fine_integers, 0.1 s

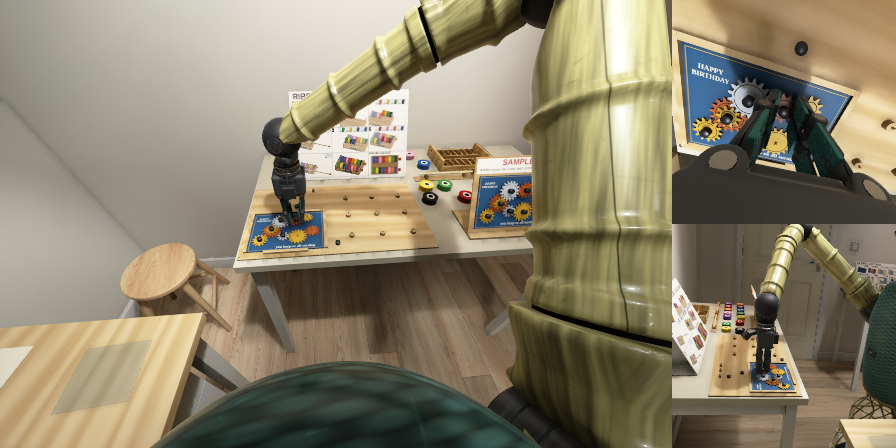R 650 8 840, -1 -1 -100, -10 -100 1, 20. Camera 131 -15 1300, 70 -13 -70, -19 -98 0
64955,816,84020,31323,-1554,-76,2018

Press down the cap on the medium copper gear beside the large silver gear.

64990,891,84799,31313,-1561,-62,2018
